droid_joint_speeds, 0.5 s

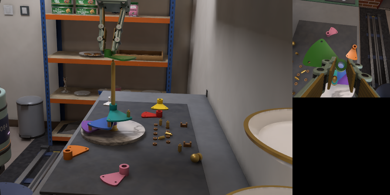R joints 5 18 106 -36 61 -73, 674 -232 1138, -3 -51 -86, -100 6 0, 27. Torso joints 19. Base. Camera 853 -1413 1293, -3 96 -28, 100 4 3

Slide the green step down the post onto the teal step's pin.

[-0.08, 0.00, -0.01, 0.01, -0.01, -0.01, 1.00, 0.000, 0.000, 0.000, 0.000]
